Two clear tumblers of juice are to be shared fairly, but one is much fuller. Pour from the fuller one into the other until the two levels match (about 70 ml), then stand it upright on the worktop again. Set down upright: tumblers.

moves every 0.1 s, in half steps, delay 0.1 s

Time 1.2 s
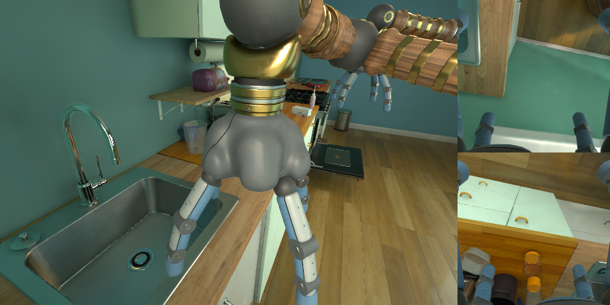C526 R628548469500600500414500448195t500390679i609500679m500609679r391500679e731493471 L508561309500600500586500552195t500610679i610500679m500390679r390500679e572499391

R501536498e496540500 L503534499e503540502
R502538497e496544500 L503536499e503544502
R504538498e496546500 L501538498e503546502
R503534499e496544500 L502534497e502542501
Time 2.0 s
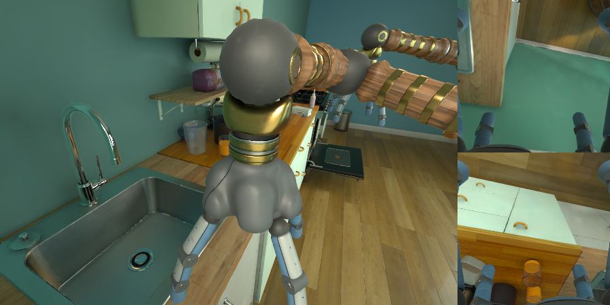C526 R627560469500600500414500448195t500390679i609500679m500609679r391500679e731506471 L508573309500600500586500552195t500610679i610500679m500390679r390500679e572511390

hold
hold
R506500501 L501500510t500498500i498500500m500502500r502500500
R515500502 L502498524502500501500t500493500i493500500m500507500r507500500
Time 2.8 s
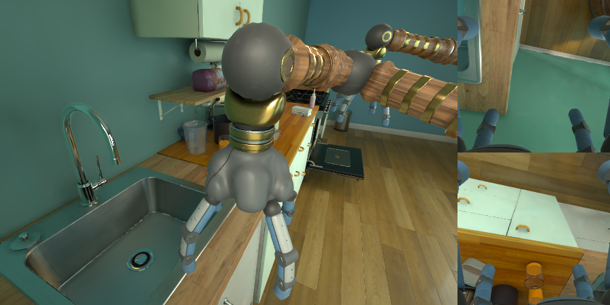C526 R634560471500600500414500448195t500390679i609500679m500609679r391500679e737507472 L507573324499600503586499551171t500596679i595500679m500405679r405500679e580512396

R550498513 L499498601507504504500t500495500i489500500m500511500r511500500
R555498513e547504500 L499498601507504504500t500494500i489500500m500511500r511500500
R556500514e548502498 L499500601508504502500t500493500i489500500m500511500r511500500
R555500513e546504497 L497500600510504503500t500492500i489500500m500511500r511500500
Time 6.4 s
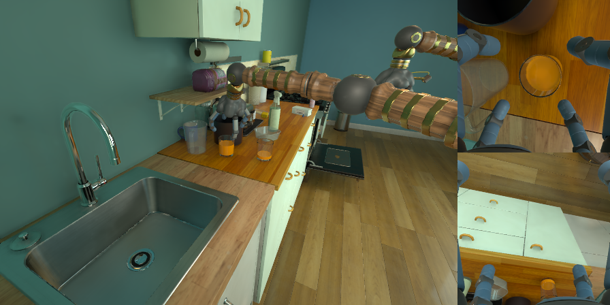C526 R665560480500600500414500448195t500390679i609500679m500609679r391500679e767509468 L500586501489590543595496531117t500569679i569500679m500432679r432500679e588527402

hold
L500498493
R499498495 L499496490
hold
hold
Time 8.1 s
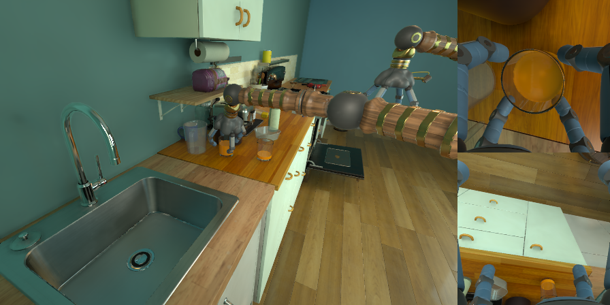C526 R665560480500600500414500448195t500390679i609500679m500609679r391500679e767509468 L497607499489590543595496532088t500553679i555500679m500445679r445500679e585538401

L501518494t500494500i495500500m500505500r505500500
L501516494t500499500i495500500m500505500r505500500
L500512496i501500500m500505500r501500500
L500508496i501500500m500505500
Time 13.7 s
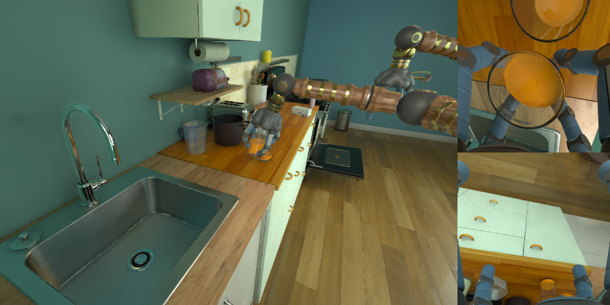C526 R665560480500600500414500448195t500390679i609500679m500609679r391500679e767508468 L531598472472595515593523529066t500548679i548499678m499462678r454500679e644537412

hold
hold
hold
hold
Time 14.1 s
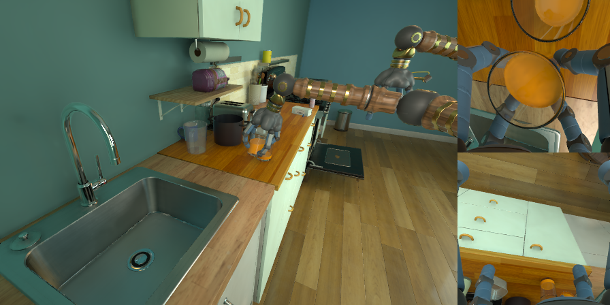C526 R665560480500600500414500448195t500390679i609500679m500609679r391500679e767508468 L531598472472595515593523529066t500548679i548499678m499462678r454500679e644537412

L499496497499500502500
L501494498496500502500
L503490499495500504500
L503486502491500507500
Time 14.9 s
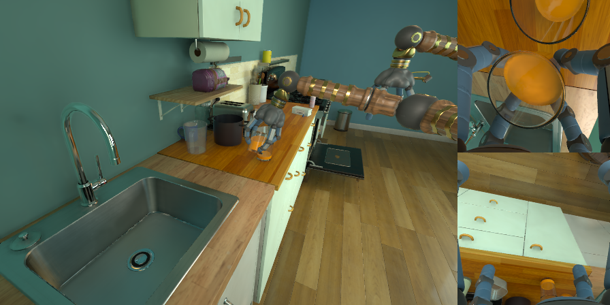C526 R665560479500600500414500448195t500390679i609500679m500609679r391500679e767508468 L532594474462592501590537525066t500548679i548499678m499462678r454500679e644541412

L509482508470500520500
L508486510469500521500e468518500
L505490507469500521500e462514498
L506492506473500519500
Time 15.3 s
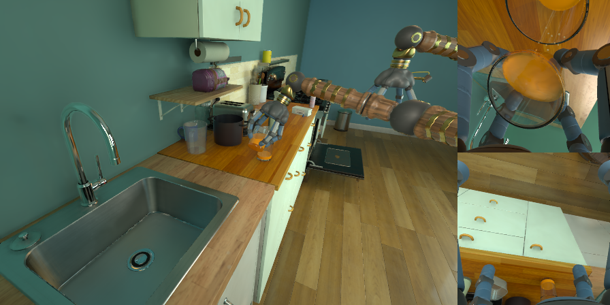C526 R665560480500600500414500448195t500390679i609500679m500609679r391500679e767508468 L534591476446581478581557512066t500548679i548499678m499462678r454500679e639546412

L505490503475500518500
L505492503481500512500
L505492503489500507500
L504490500494500503500
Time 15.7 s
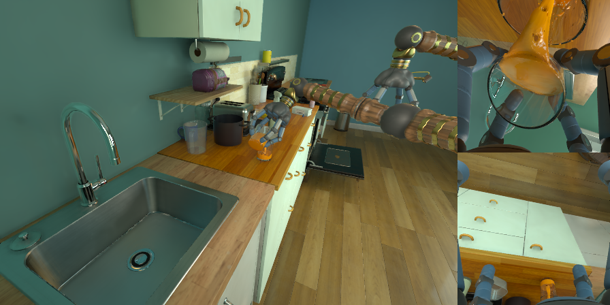C526 R665560480500600500414500448195t500390679i609500679m500609679r391500679e767508468 L535589477438571466575566503066t500548679i548499678m499462678r454500679e633548412

L504494498
L499494497506502497500
L499496497511502493500
L501496494519500488500
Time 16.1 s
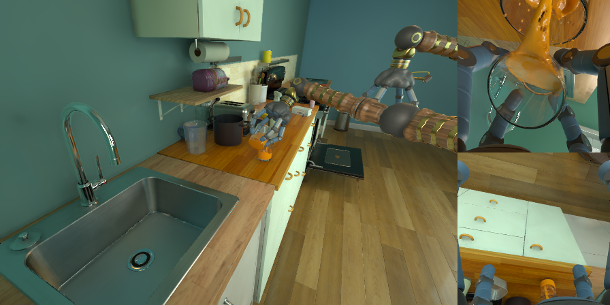C526 R665560480500600500414500448195t500390679i609500679m500609679r391500679e767508468 L535589478440573468576565504066t500548679i548499678m499462678r454500679e634547412

L499496490525500485500
L495498488527500481500e521478500
L492500486530500480500e517472503
L491504483531500479500
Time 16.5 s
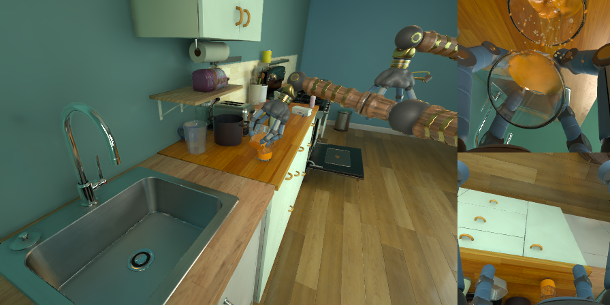C526 R665560479500600500414500448195t500390679i609500679m500609679r391500679e767509468 L534590477451586485584551516066t500548679i548499678m499462678r454500679e641543412

L492508479531500479500
L487510479530500480500
L487514479526500483500
L491514481521500484500
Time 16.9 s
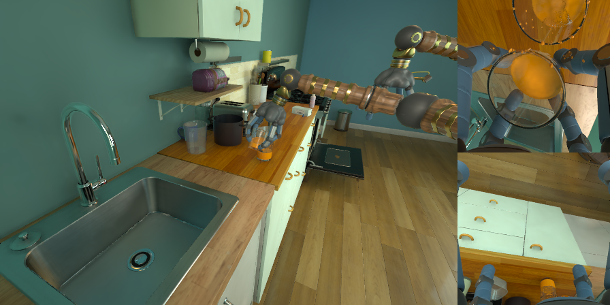C526 R665560479500600500414500448195t500390679i609500679m500609679r391500679e767509468 L532594474465593506591533526066t500548679i548499678m499462678r454500679e644539412

L493512484516500489500
L495508488511500493500
L498504492507500495500
Le490492501
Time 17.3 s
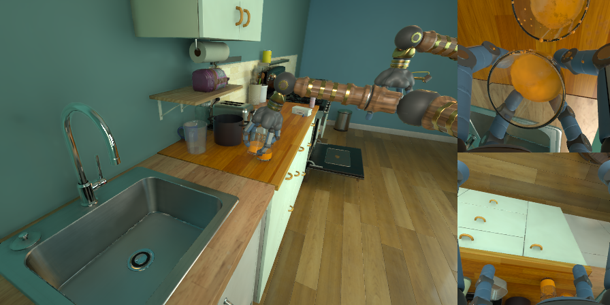C526 R665560480500600500414500448195t500390679i609500679m500609679r391500679e767509468 L531597472471595515593524528066t500548679i548499678m499462678r454500679e644538412

hold
hold
hold
hold
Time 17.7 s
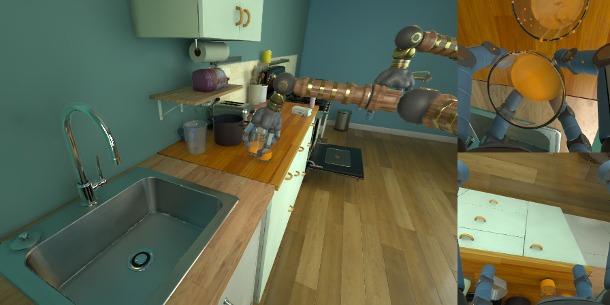C526 R665560480500600500414500448195t500390679i609500679m500609679r391500679e767509468 L531597472471595515593524529066t500548679i548499678m499462678r454500679e644536412

hold
hold
L491496492503500499500
L478498490505500496500
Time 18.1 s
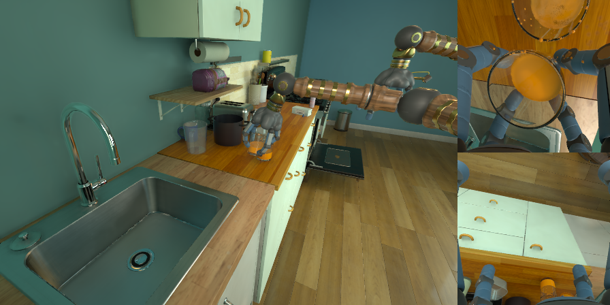C526 R665560480500600500414500448195t500390679i609500679m500609679r391500679e767509468 L531597472471595515593524529066t500548679i548499678m499462678r454500679e644536412

L463502497509500493500
L447504508511500493500
L435506524514500492500
L432508537518500490500e399494494
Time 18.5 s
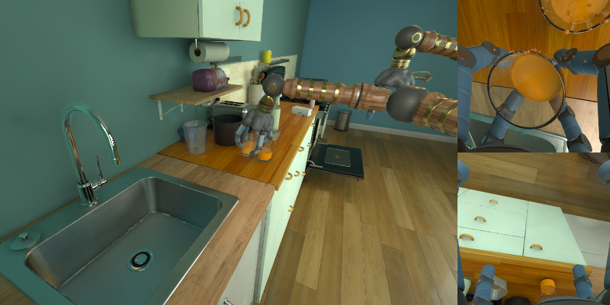C526 R665560479500600500414500448195t500390679i609500679m500609679r391500679e767509468 L522598474476595521594517530066t500548679i548499678m499462678r454500679e635535413

L435514548519500488500e389496488
L436518553518500490500e383500482
L443526554518500490500e386512473
Re494504503 L451528552519500491500e388518469
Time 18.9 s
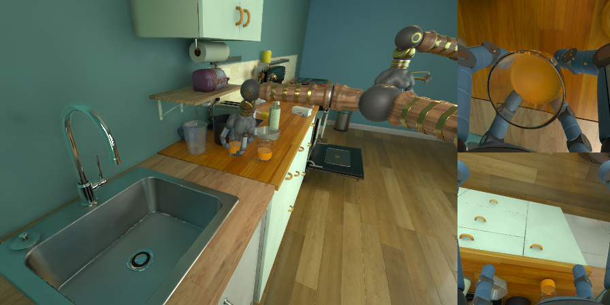C526 R665560480500600500414500448195t500390679i609500679m500609679r391500679e767509468 L507603486484593532595505532066t500548679i548499678m499462678r454500679e613534410

L462528545516500493500
L473524535513500494500
L486520520
L494516506
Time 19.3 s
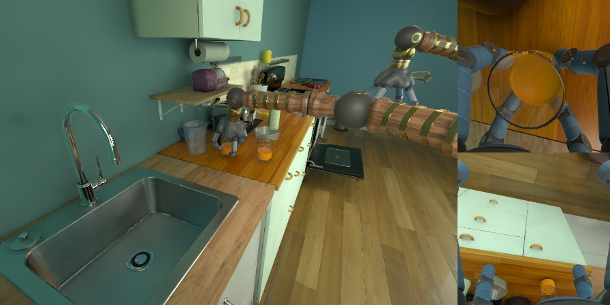C526 R665560479500600500414500448195t500390679i609500679m500609679r391500679e767509468 L499611496489591541595497532066t500548679i548498678m499462678r454500679e590539403

L502508501504500500500
L502502497
hold
hold
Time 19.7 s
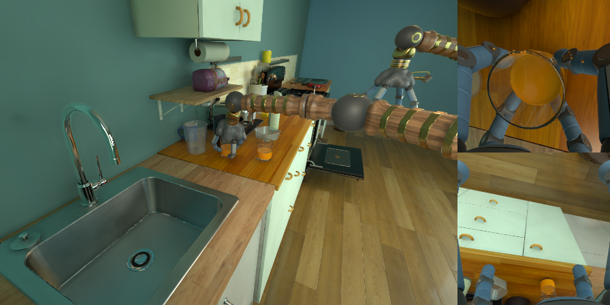C526 R665560479500600500414500448195t500390679i609500679m500609679r391500679e767509468 L499612497489590542595496532066t500548679i548499678m499462678r454500679e590540403

hold
hold
hold
hold
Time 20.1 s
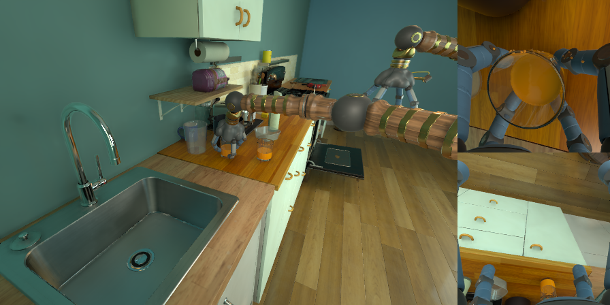C526 R665560479500600500414500448195t500390679i609500679m500609679r391500679e767509468 L499613497489590542595496532066t500548679i548499678m499462678r454500679e590540403

hold
hold
hold
hold
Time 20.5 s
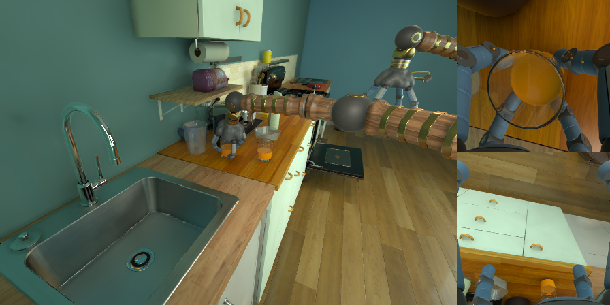C526 R665560479500600500414500448195t500390679i609500679m500609679r391500679e767509468 L499613497489590542595496532066t500548679i548499678m499462678r454500679e590540403

hold
hold
Lt500479492i473502490m502527487r528500488
Lt500490497i486501496m501513495r514500495
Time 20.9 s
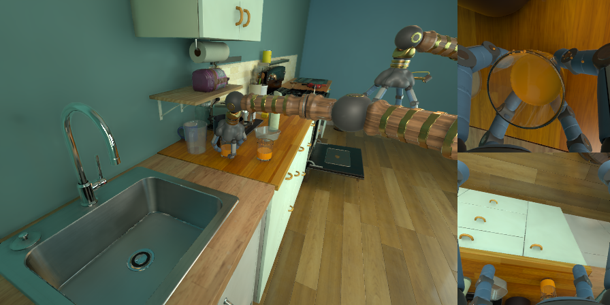C526 R665560479500600500414500448195t500390679i609500679m500609679r391500679e767509468 L499613497489590542595496532066t500548679i548499678m499462678r454500679e590540403

Lt500501500i499500500m499500500r500500501
L502494497i501500500m500499500r499500500
L502492497t500501500i501500500m500499500r499500500
L500488496t500501500i501500500m500499500r498500500
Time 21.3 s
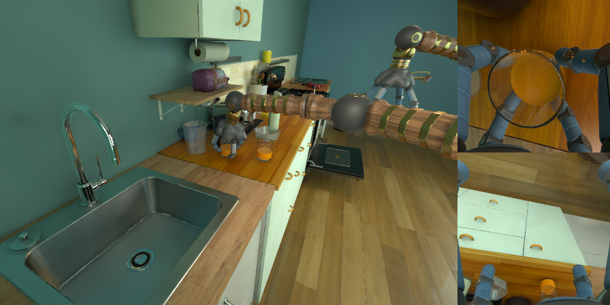C526 R665560479500600500414500448195t500390679i609500679m500609679r391500679e767509468 L499612497489590542595496532071t500550679i551499679m499460679r452500679e590540403

L500480496t500503500i502500500m500497500r497500500
L500470496t500509500i509501500m501486500r491500500
L500462496t500514500i517501500m501479500r487500500
L501452494t500516500i519501500m501476500r484500500
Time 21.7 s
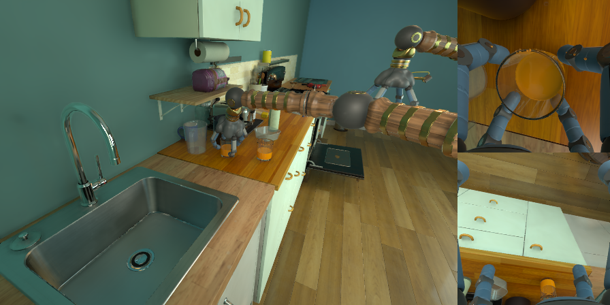C526 R665560479500600500414500448195t500390679i609500679m500609679r391500679e767509468 L499606497489590542595496532092t500559679i559499679m500448679r443500679e590537403

L502442492t500516500i518501500m500478500r483500500
Re494504503 L508432486t500516500i517501500m500480500r482500500e502464501
L514428476t500517500i517500500m500481500r482500500e518458508
L523430465t500517500i518500500m500482500r482500500e539464513
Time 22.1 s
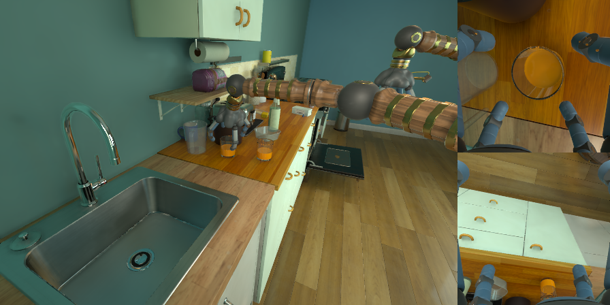C526 R665560480500600500414500448195t500390679i609500679m500609679r391500679e767508468 L501592494489590543595496532139t500581679i582500679m500422679r422500680e596528405

L530438453t500518500i518500500m500482500r482500500e551470516
L534452450t500515499i518500499m500482499r482500499e552474514
L532462454t500517499i516500499m500482499r482500499e545478510
L525478461t500509500m500486499r486500499e531490507
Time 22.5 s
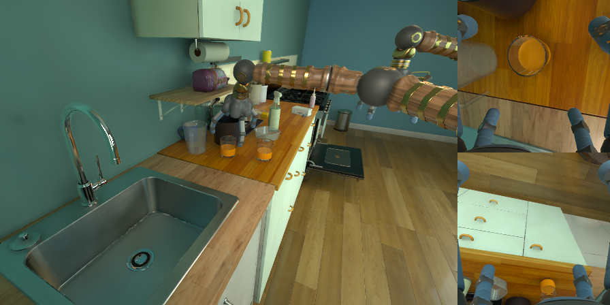C526 R665560479500600500414500448195t500390679i609500679m500609679r391500679e767509468 L508581485489590543595496532185t500603679i605500679m500399679r399500679e610521409

L516486472t500506500i505500500m500492500e517496503
L507494483t500504500
Lt500502500
hold
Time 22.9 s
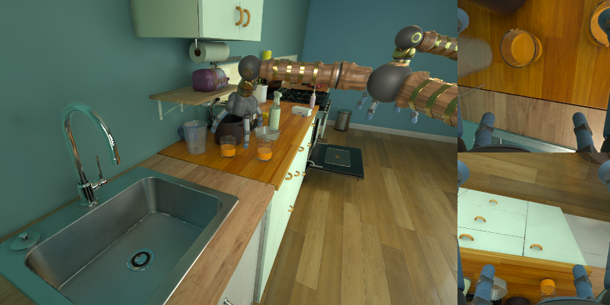C526 R665560479500600500414500448195t500390679i609500679m500609679r391500679e767509468 L510579481489590543595496532195t500610679i610500678m500390679r390500679e614520410

hold
hold
hold
hold
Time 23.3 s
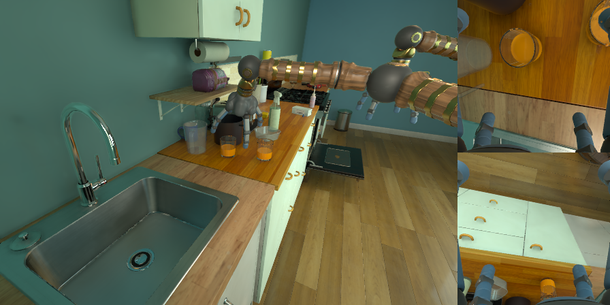C526 R665560479500600500414500448195t500390679i609500679m500609679r391500679e767509468 L510579481489590542595496532195t500610679i610500679m500390679r390500679e614520410

hold
hold
hold
hold
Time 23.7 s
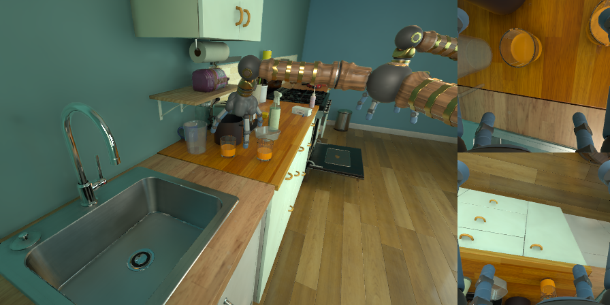C526 R665560479500600500414500448195t500390679i609500679m500609679r391500679e767509468 L510579481489590542595496532195t500610679i610500679m500390679r390500679e614520410

hold
hold
hold
hold
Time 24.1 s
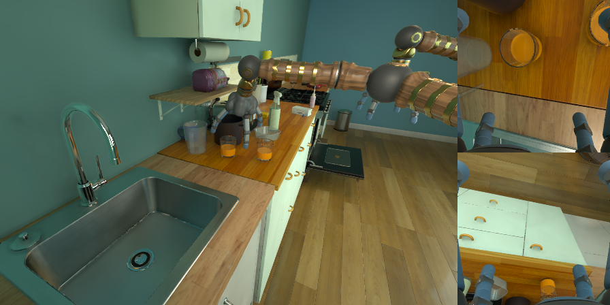C526 R665560479500600500414500448195t500390679i609500679m500609679r391500679e767509468 L510579481489590542595496532195t500610679i610500679m500390679r390500679e614520410

hold
hold
hold
hold
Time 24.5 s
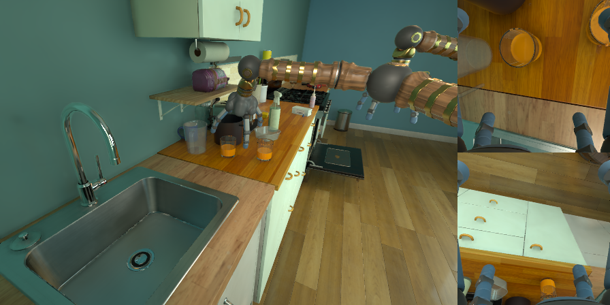C526 R665560479500600500414500448195t500390679i609500679m500609679r391500679e767509468 L510579481489590542595496532195t500610679i610500679m500390679r390500679e614520410

hold
hold
hold
hold
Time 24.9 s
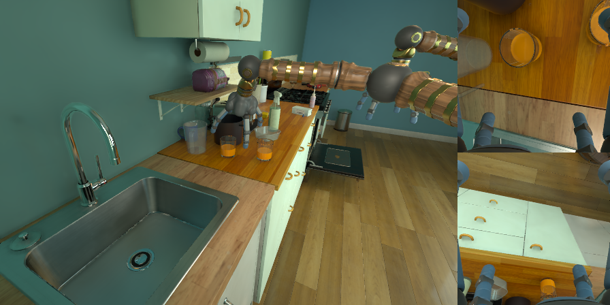C526 R665560479500600500414500448195t500390679i609500679m500609679r391500679e767509468 L510579481489590542595496532195t500610679i610500679m500390679r390500679e614520410

hold
hold
hold
hold
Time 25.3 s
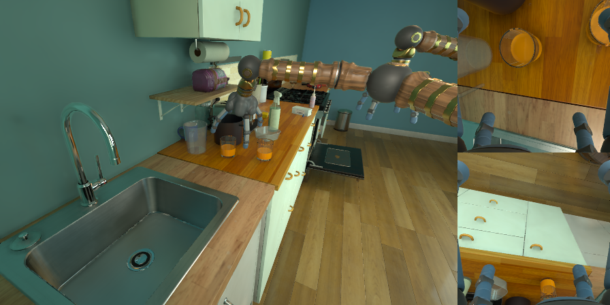C526 R665560479500600500414500448195t500390679i609500679m500609679r391500679e767509468 L510579481489590542595496532195t500610679i610500679m500390679r390500679e614520410

hold
hold
hold
hold
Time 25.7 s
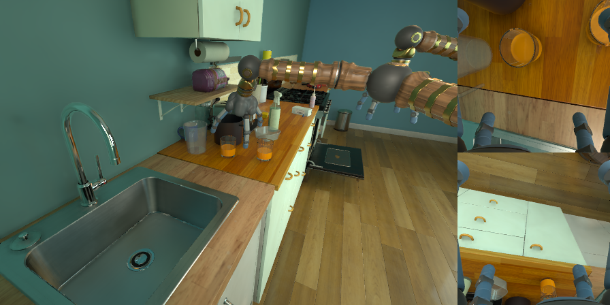C526 R665560479500600500414500448195t500390679i609500679m500609679r391500679e767509468 L510579481489590542595496532195t500610679i610500679m500390679r390500679e614520410

hold
hold
hold
hold
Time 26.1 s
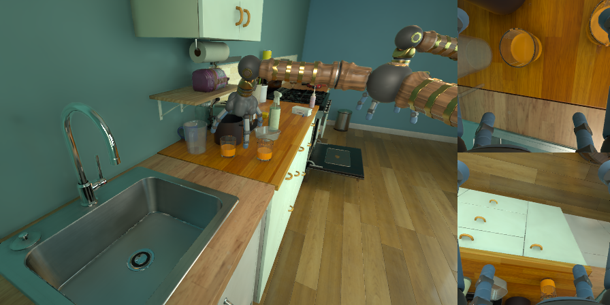C526 R665560479500600500414500448195t500390679i609500679m500609679r391500679e767509468 L510579481489590542595496532195t500610679i610500679m500390679r390500679e614520410

hold
hold
hold
hold
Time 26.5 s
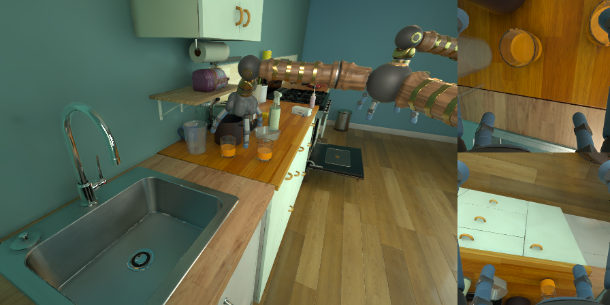C526 R665560479500600500414500448195t500390679i609500679m500609679r391500679e767509468 L510579481489590542595496532195t500610679i610500679m500390679r390500679e614520410

hold
hold
hold
hold
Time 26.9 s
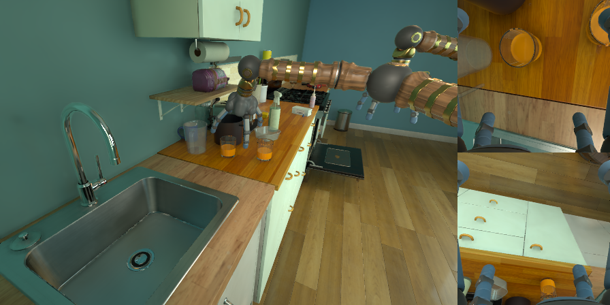C526 R665560479500600500414500448195t500390679i609500679m500609679r391500679e767509468 L510579481489590542595496532195t500610679i610500679m500390679r390500679e614520410

hold
hold
hold
hold
